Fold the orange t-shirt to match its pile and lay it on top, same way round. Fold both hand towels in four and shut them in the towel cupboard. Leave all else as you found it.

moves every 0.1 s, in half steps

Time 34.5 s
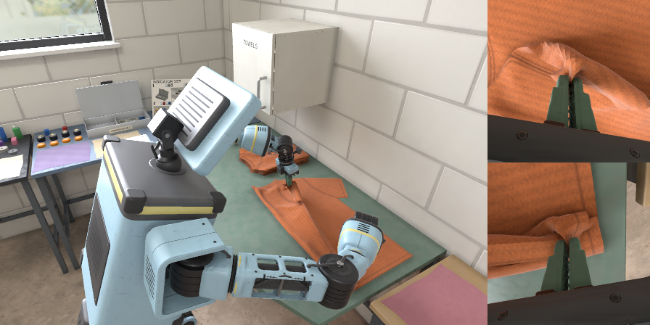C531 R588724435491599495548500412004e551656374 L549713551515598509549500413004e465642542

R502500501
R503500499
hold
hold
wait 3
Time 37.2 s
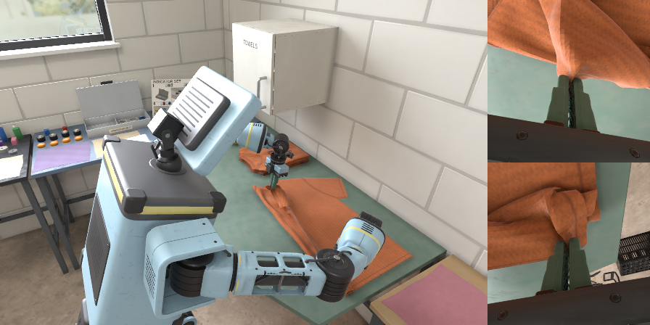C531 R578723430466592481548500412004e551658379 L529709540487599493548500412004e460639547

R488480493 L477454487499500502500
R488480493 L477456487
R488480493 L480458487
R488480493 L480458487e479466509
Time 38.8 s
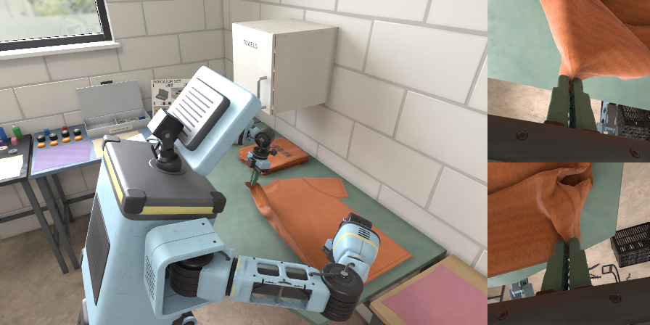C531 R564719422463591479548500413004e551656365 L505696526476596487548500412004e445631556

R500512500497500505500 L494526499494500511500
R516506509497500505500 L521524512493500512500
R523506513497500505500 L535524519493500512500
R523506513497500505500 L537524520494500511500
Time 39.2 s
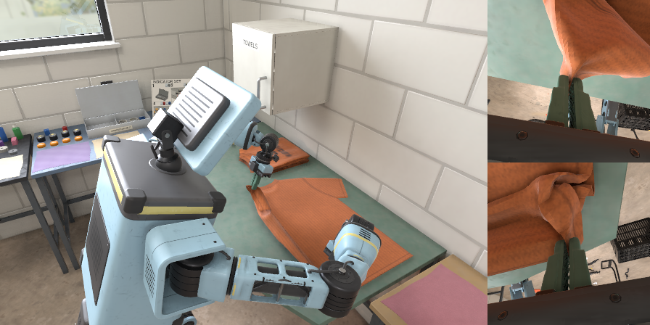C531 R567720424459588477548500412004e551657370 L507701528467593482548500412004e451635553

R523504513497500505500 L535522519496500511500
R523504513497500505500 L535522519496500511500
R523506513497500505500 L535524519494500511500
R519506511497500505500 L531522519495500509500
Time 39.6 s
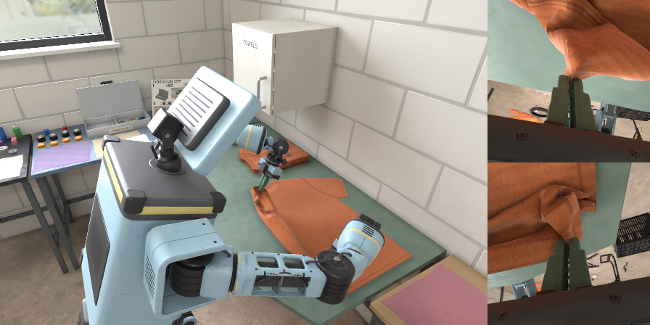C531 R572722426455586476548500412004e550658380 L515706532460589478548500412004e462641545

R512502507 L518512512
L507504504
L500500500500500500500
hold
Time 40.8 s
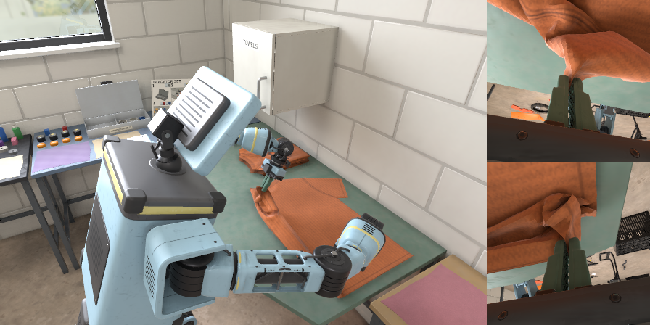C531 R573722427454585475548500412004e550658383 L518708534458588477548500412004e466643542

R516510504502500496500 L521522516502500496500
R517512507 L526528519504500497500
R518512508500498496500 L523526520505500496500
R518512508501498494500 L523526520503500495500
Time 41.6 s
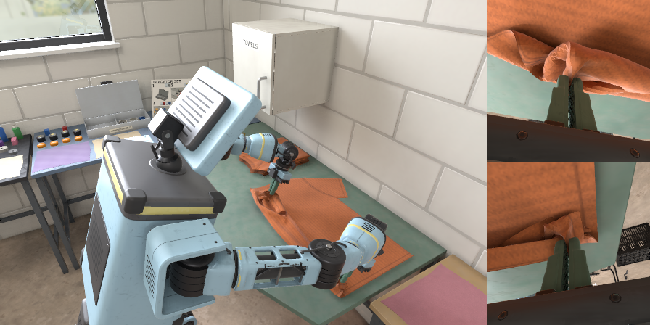C531 R580726430460589478548500412004e548660390 L528719541467593482548500413004e473650533

R515506506504500493500 L524522518511500481500
R515508506505500491500 L527522517511500481500
R513508505505500491500 L525520516512500482500
R508504502 L515512510509500489500
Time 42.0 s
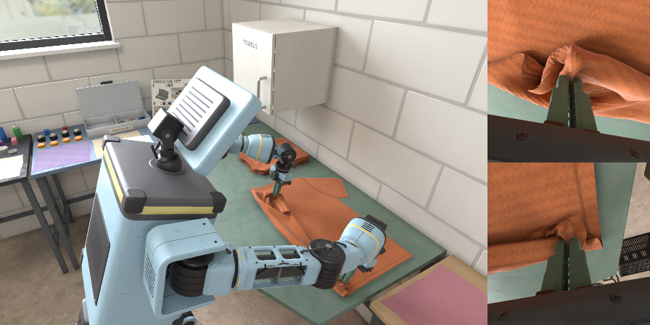C531 R583728432465592481548500412004e548660390 L533724545481598490548500413004e471650536

L505504503
hold
hold
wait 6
R493492496 L486478492
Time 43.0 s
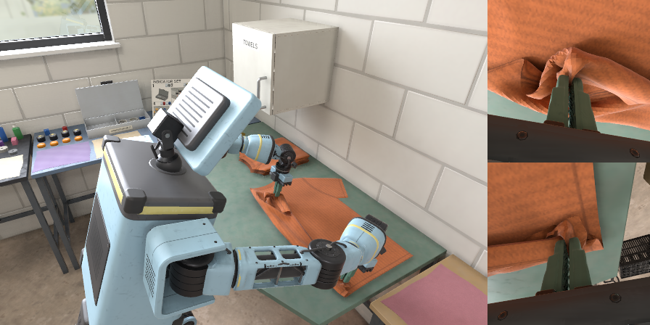C531 R584728432466592481548500412004e548660390 L534724545482598491548501412004e471650536

R483484493 L473458483
R480478491 L468448480498500499500e461452542
R480480491 L469450478
R483478493 L470450479
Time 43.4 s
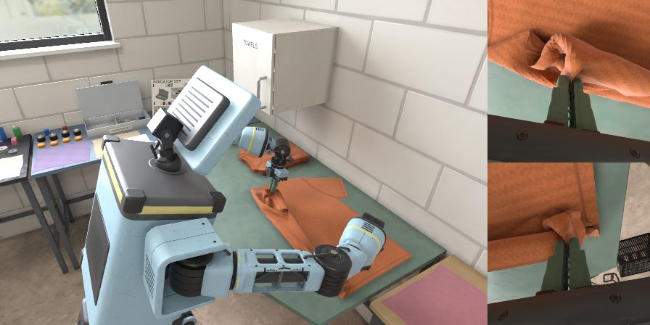C531 R580724430466592481548500412004e550657382 L528714541483598491548500412004e463641545

R482480492 L469452478
R482478492 L468448480
R482480492 L468448480
R482480492 L470450479
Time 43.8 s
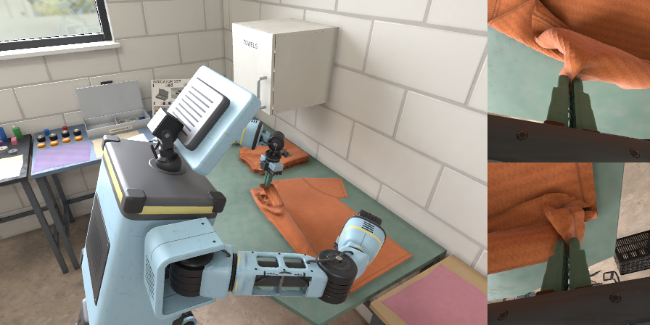C531 R576719428466592481548500412004e551655376 L521703536483598491548500412004e455634550

R482482492 L469454478
R480490491503500495500 L461476476502500496500
R478498490508500490500 L455498473505500491500
R477502487508500490500 L452508471506500489500
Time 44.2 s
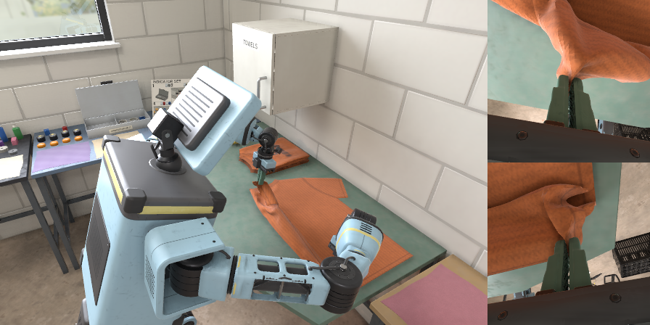C531 R571717426470594483548500412004e551654368 L513697531486599493548500412004e447630555

R477504487506500489500 L450508470504500489500e454488521
R477506487506500489500 L451508473504500489500
R477504487506500489500 L451508473506500489500
R477504487506500489500 L452508471506500489500
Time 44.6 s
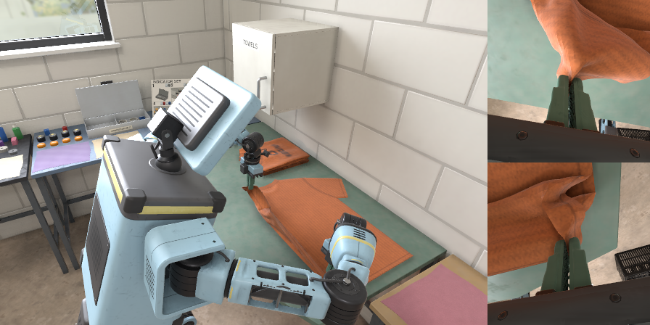C531 R566718423478597487548500412004e550654359 L502699525495600497548500412004e437628559

R479504488507500488500 L452510471506500489500
R479510488506500489500 L453522474505500491500
R479514488506500494500 L455534473504500493500
R481516489506500494500 L457542474504500493500
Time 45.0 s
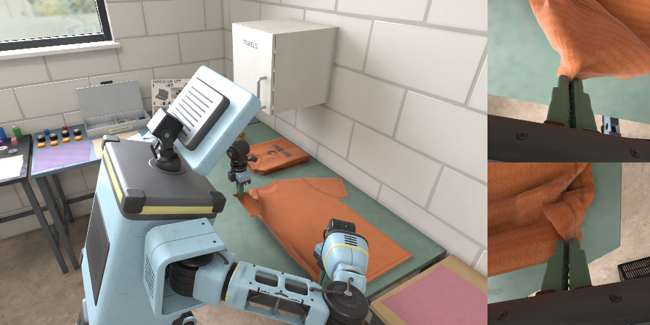C531 R561720421485599492548500412004e549654352 L492704519502600501548500412004e430630562

R481516489504500493500 L459542475504500493500
R481516489504500493500 L457540474504500493500e484516507
R482516490504498493500e495500481 L461538476504500493500e489514503
R488510493 L475522486
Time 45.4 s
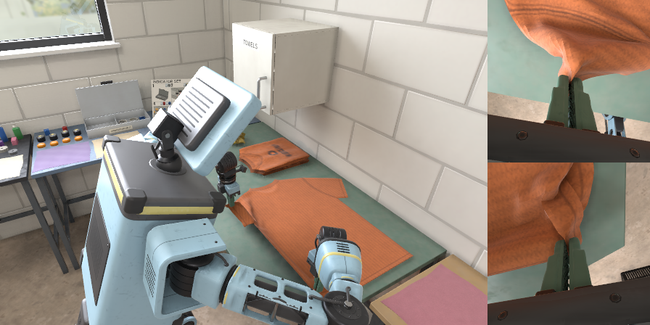C531 R557724418491599495549500413004e547655347 L483713513508600504548500412004e427634563

hold
hold
hold
hold
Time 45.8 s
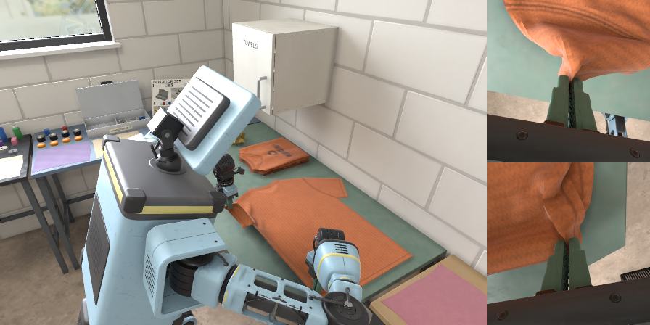C531 R557724418491599495549500413004e547655346 L482714513508600505548500412004e426634563

L500500500
hold
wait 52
R505496503498502504500 L514492508497500505500
R511494506496502507500 L527482517494500511500
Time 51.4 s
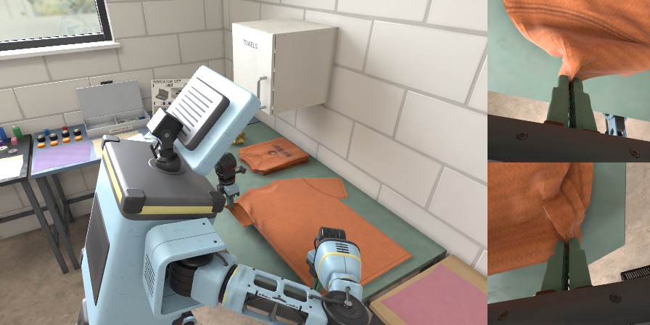C531 R558724418489599494548500412004e547655347 L484713514506600503548500412004e427634563

R514494508496500507500 L534478521492500514500
R514494508495500509500 L534478521492500514500
R514492508495500509500 L533476518492500514500
R512492507495500509500 L533476518492500514500
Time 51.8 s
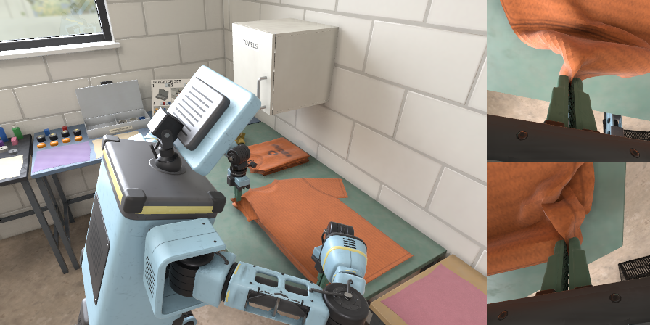C531 R561722420483598490548500412004e549654352 L491708518495600497548500412004e431632561

R513494505496500507500 L531478519492500514500
R514494508496500507500 L532480520492500514500
R516496509494502511500 L535488519493500517500
R518498508492502514500 L539496521492500518500e550500480
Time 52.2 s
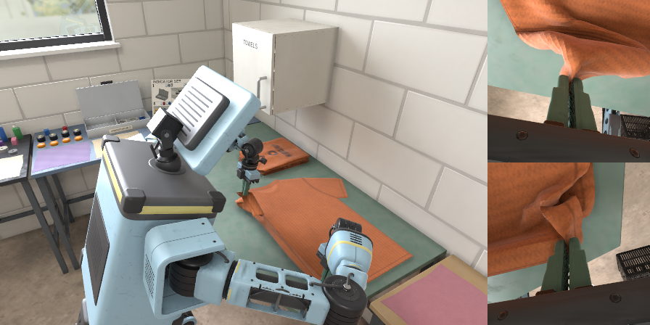C531 R564721422475596487547500412004e550655357 L498704522482598491548500412004e438631559

R519498511491500516500 L540500522490500518500e548502479
R521498512491498516500 L539500524490498518500
R521498512491500513500 L539500524490500518500
R519500511491500513500 L539504521490500518500
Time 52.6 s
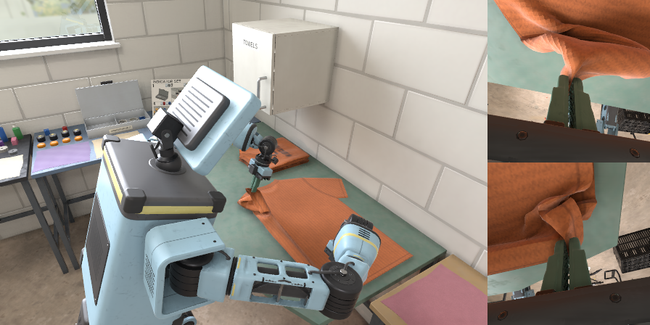C531 R568720424464591480548500412004e551656367 L507704528469594483548500412004e450633554

R518502508494500511500 L538514519493500512500
R517506507497500505500 L537524520497500505500
R517510507498500504500 L537530520501500503500
R517510507498500504500 L537530520501500503500
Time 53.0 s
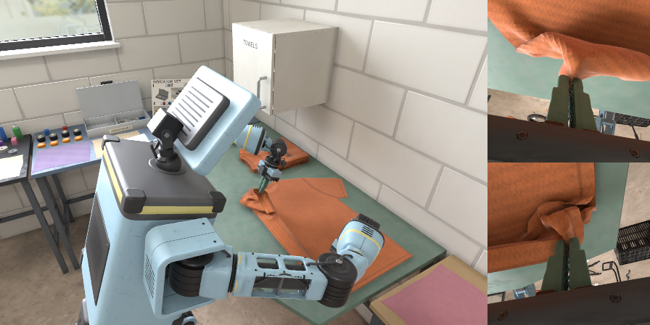C531 R572722426460589478548500412004e551657375 L515709532464591480548500413004e459639547

R518510505498500504500 L536530522498500504500
R517510507 L536530522
R514510508497500501500 L533530518504500497500
R515510506 L530526516507500492500
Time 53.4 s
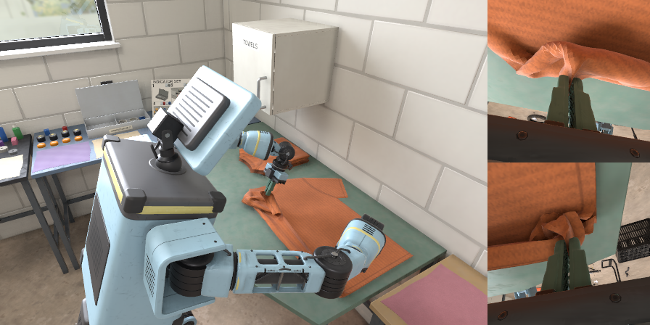C531 R576724428458588477548500412004e550658382 L523716536464591480549500413004e468645539

R515512506 L530526516507500488500
R514512508 L530526516508500486500
R514512508 L530526516507500488500
R514510508 L527524517506500489500
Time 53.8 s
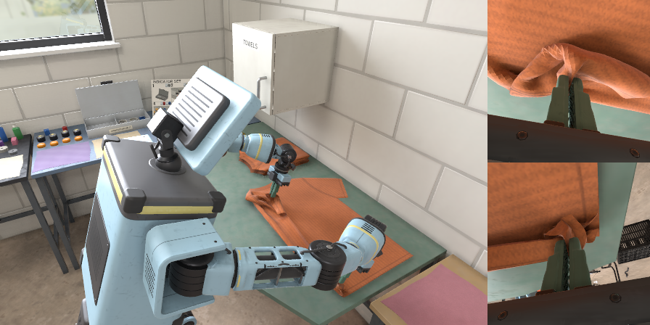C531 R579726430458588477547500412004e548660389 L529722540473595484549500413004e471648536

R509506505 L518516510504500493500
hold
hold
hold
hold
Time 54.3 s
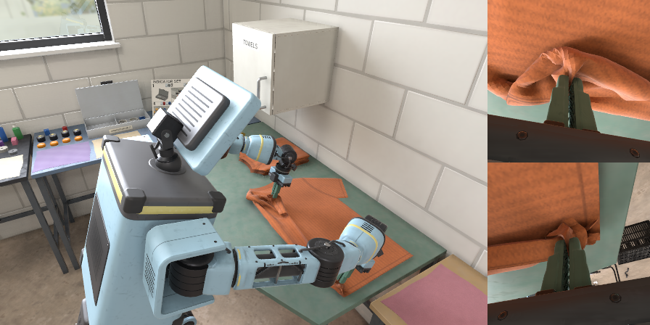C531 R580727430458588477548500412004e548660391 L531723540475596486549500413004e472650535

hold
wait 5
R502498501502498501510 L504494500500500500510
R502494501 L511490501
R502492501499500502500 L512488502500502500500
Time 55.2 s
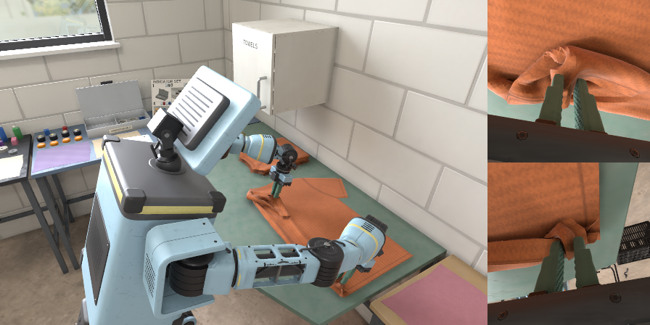C531 R580726430458588477548501412014e548660391 L532722541475596485549500413014e473650533

R504492500499500502506 L511490501502502501506
R504492502 L511490501
R504492502500500500509 L511488501500500500509
R502492501501500498500 L508490502
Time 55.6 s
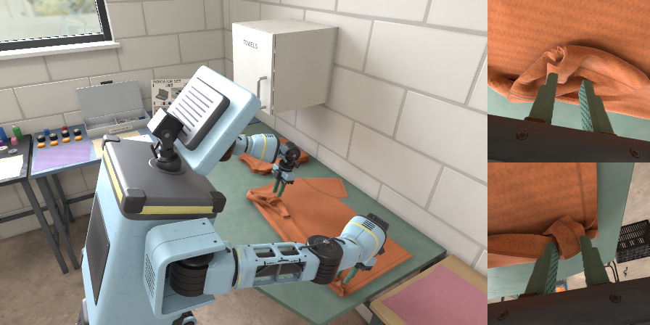C531 R581724430457588477548501412029e548659393 L534719541474596486548500412029e476650529

R502492501502500496508 L506492501501500498508
R502492501502500496500 L504492502502500496500
R501492503502500496508 L503492504503500495508
R504492502503500495500 L504494502503500495500
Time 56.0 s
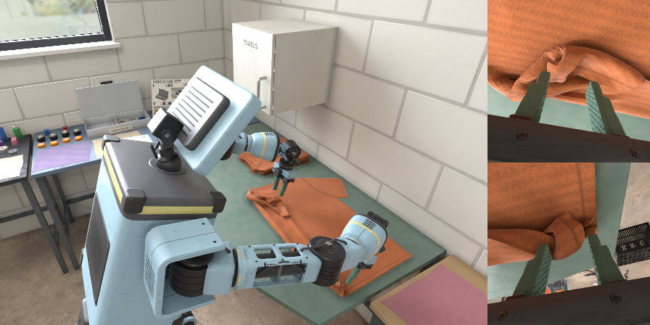C531 R581723431460589478548500413045e549658390 L535717541476596487548500412045e475648531

R504490500504500493500 L504490502503500495500
R508476502509500484500 L500478504507500488500
R514462503514500474500 L497466510511500481500
R516452504517500468500 L493460512512500479500
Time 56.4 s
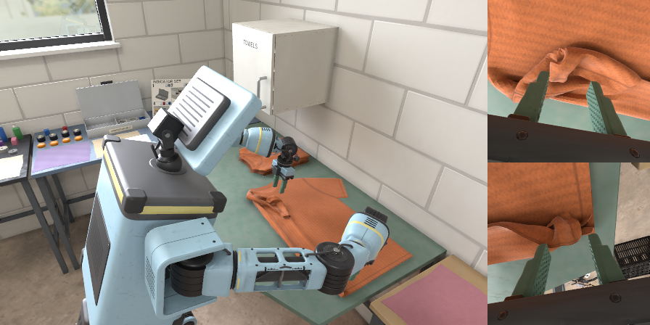C531 R583718431471594484549500413045e551653380 L536713543485599493548501412045e468642539

R516450504519500469497 L493460508513500477497
R516450504519500469500 L495460509511500476500
R516452504517500468500 L495460509510500478500e452456533
R518450505517500468500 L494460511512500479500
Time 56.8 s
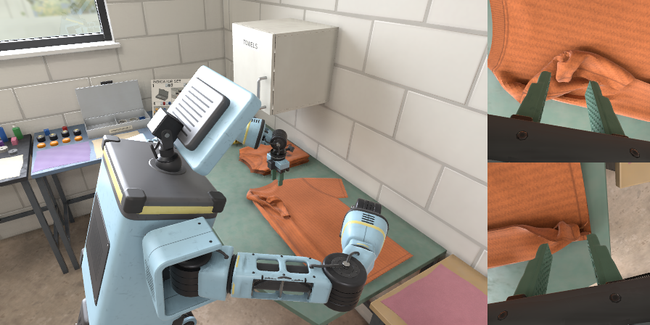C531 R586708432492600496549500413042e552647365 L534705545501600501548500412042e457632548

R518448505517500468500 L494458511513500477500
R516448504517500468500 L495460509513500477500
R514452503518500471500e493478455 L495462509512500479500
R511470501511500483500 L497476505507500488500
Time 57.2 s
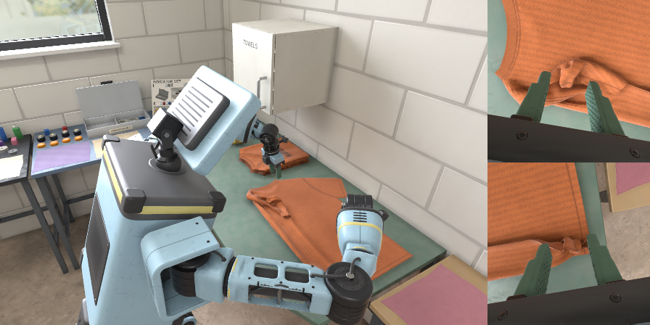C531 R590695433519598511548500412042e551642355 L533695547520597512548501412042e448625553

R504490500503500495500 L499492502
hold
hold
hold
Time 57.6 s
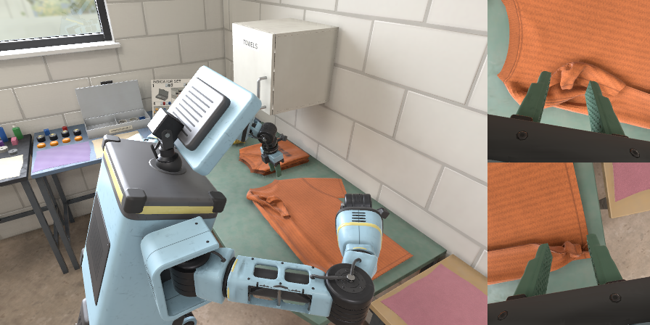C531 R590694433521597512548500412042e551642354 L533694547521597512548501412042e447625554

hold
R497500501
L500500500
R498500499
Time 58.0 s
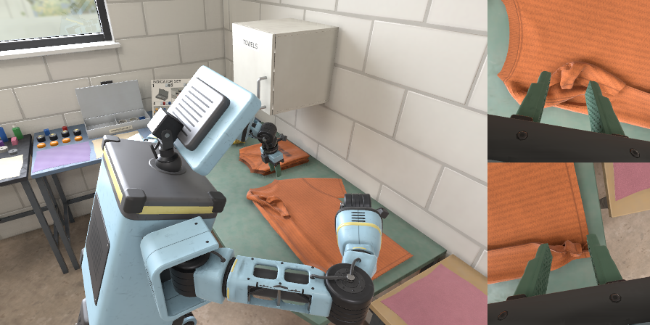C531 R590694433521597512548500412042e551641354 L533694547521597512548501412042e447625554

hold
hold
hold
R500508500e502514501 L500508500e497516505
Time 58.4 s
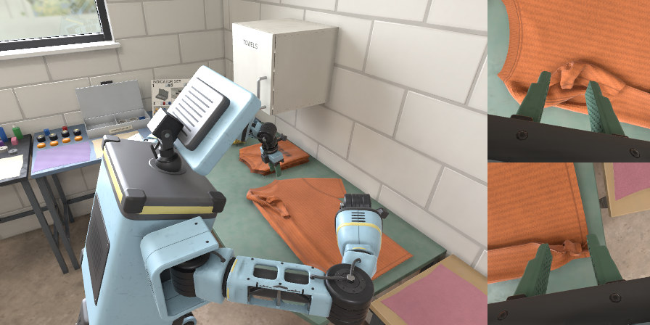C531 R590694433521597512548500412042e551641354 L533694547521597512548501412042e447625554

R500526500499500502500e504544500 L500526500e498550512
R498544499e506574501 L498546499499500502500e498582520
R500552500e507584499 L498552499e498592520
R500552500e504584500 L500552500e498592515
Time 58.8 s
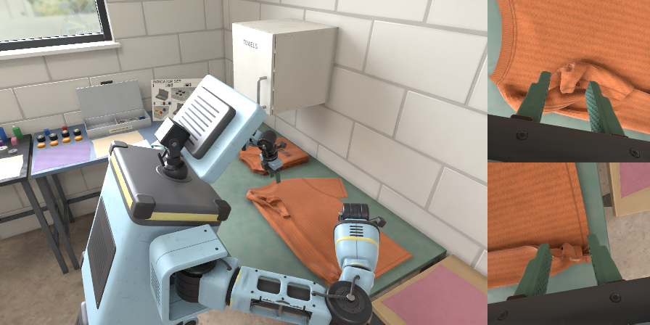C531 R590705433520597512548500413042e552655354 L533704547520597512548501412042e446640557

R500538500e504568500 L500540500e499576511
R502530501e504556502 L502530501e500564509
R502528501e504554502 L502528501e501562507
R500532500e504558502 L500532500e501568507
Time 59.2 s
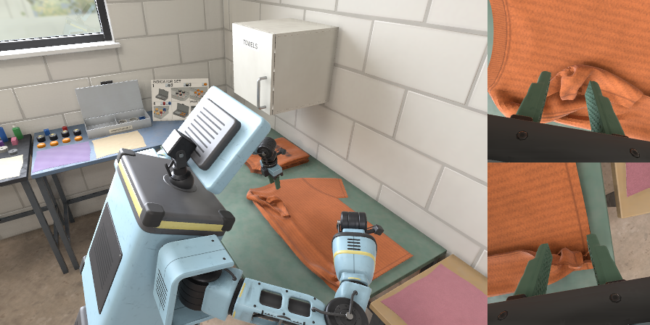C531 R590712433520597512549501413042e552669354 L533712547521597512548501412042e446656559

R500526500501500498500e503560504 L500526500e502572505
R500510500e502546505 L502510501501500498500e501558503
R502498501e500520504 L503498499e502528501
hold
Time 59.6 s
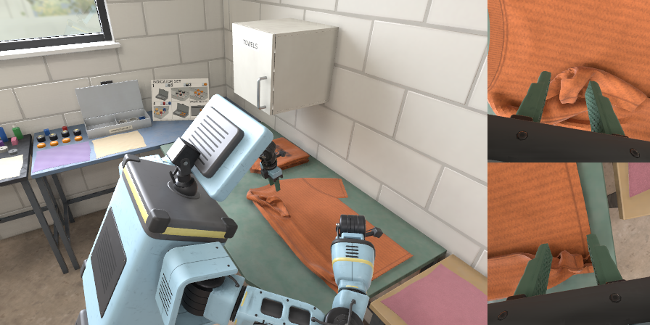C531 R590714433521597512549501413042e553679355 L533714547522597512548500412042e446668560

R500502500
hold
hold
R498502499 L496502498 B501500500
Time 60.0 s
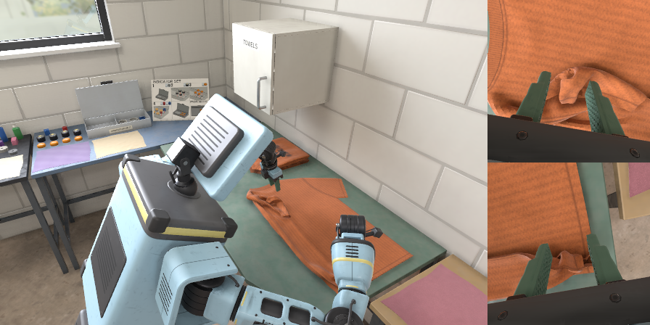C531 R590714433521597512549501413042e553679355 L533714547521597512548500412042e447668560

R495500497 L492502498 B503500500
R491500495 L490502497 B505500500
R487502495 L488502493 B507499500
R483502493 L483500493 B509499499
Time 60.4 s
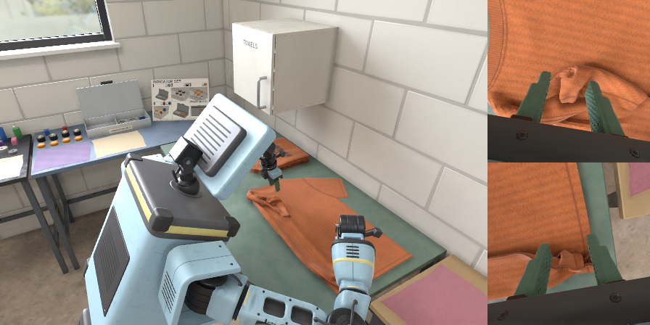C531 R589714433521597512549501413042e554679354 L533714547522597512548500412042e447668562

R481500489 L480500491 B511500499
R478500490 L476502489 B513500500
R475502491 L474502488 B514500500
R474502488 L474500488 B515499499
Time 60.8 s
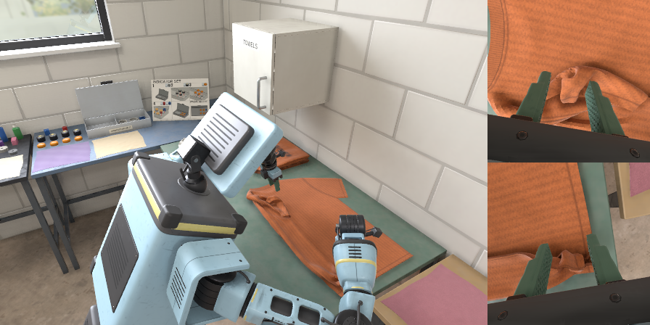C531 R590714433521597512548500413042e558679353 L533714547522597512548501412042e448668566

R474500486 L474500486 B515499499
R473500487 L473500487 B515499500
R474500488 L473500487 B515500500
R476500489 L474500488 B514500499
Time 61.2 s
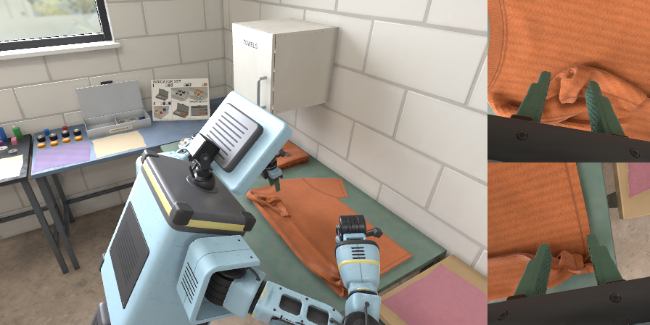C531 R590714433521597512548500412042e563679352 L533714547522597512548501412042e450668570

R476500489 L476500489 B513500499
R480500491 L480500491 B511499500
R483500493 L481500492 B509499500
R485500494 L486500492 B508500500
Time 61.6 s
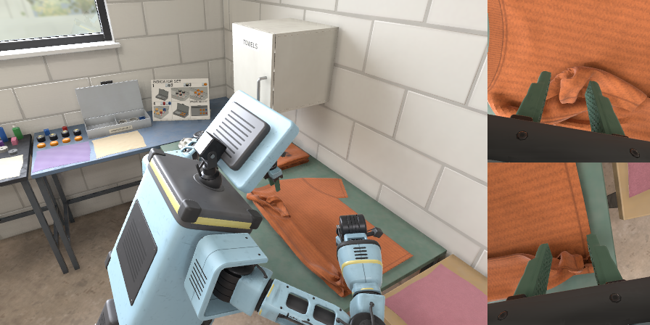C531 R590714433521597512548500412042e566679352 L533714547522597512548501412042e451668573

R489500496 L489500494 B506500499
R495500497 B503500500
hold
hold
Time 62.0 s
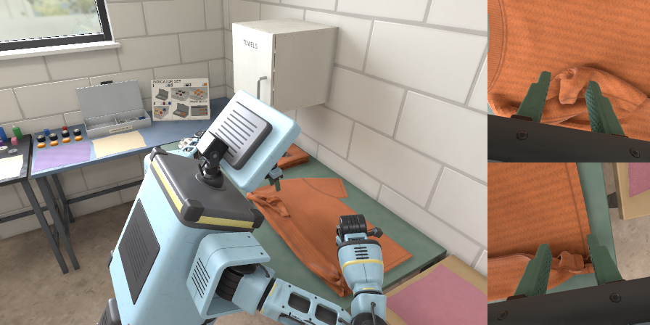C531 R590714433521597512548500412042e567679352 L533714547522597512548501412042e452668574

L498500499
hold
hold
hold
R478512490506500489500 L483512489506500489497
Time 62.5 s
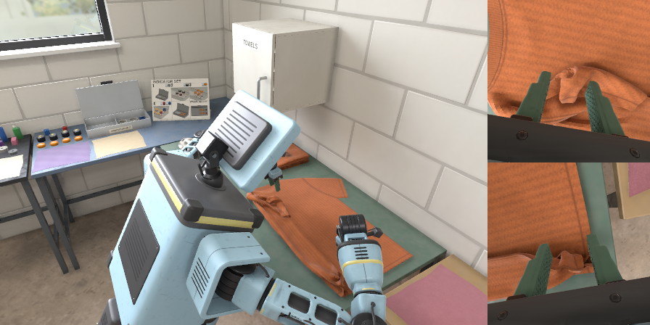C531 R590714433521597512548500412042e567679352 L533714547522597512548501412042e452668574

R458522481511500481500 L466524475512500477496
R449524477512500477500 L458528468514500474500
R449524477513500475503 L459526471514500474500
R451526478512498477500 L461528472514500474500
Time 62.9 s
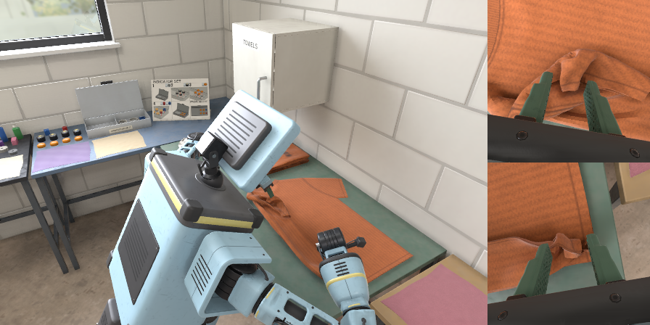C531 R580720428537591520548500412045e561681340 L525720541539589522548501412038e442672576

R454524480511498479500 L463524471512500474500
R471514486507500488500 L477514480507500483500
R490504497502500496500
hold
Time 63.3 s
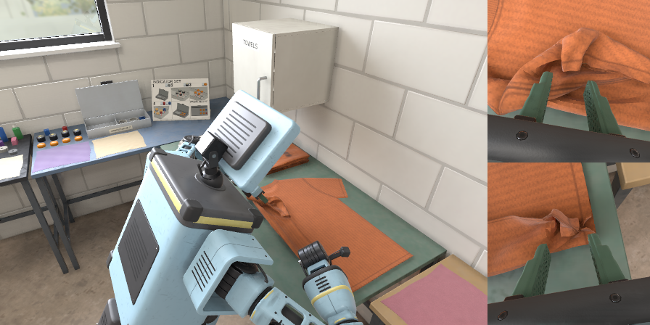C531 R573723425546585525548500412045e556682334 L519723537550582527548500412038e436676576

hold
hold
hold
R507508504 L509508505
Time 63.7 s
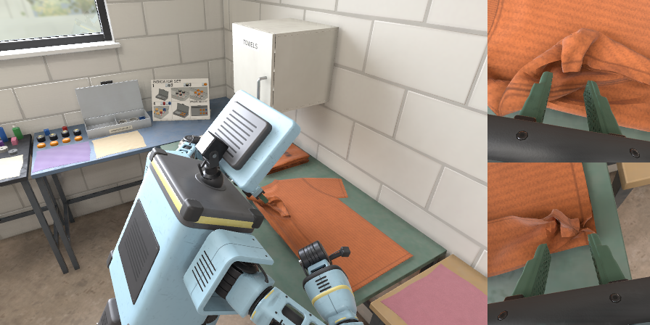C531 R574723425546585525548500413045e556682335 L520723537550582527548500412038e437676576

R516518509 L516516509
R519522511 L517520511
R519520511 L517518511500500500503
R519520508 L518518510
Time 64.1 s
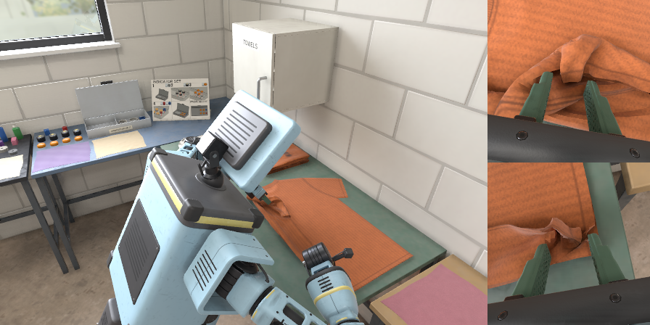C531 R577727427545585525548500413045e557684336 L523727540549583527548500412038e438678575

R519520508 L518518510
R511512506 L512510507
L504502502500500500497
hold
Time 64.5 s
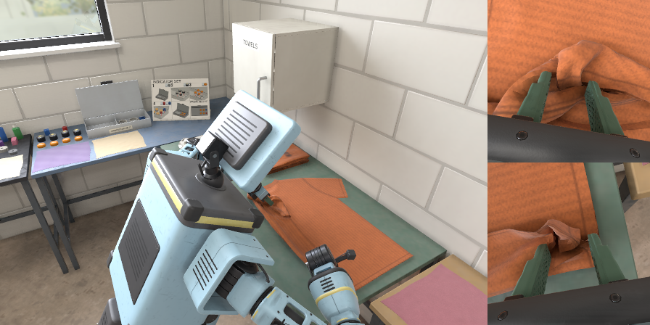C531 R580730428545585525549500413045e557686337 L526729541549583527548500412039e439679575

R500500500
hold
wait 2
L500500500500500500503
R500500500501500498490 L500500500500500500494
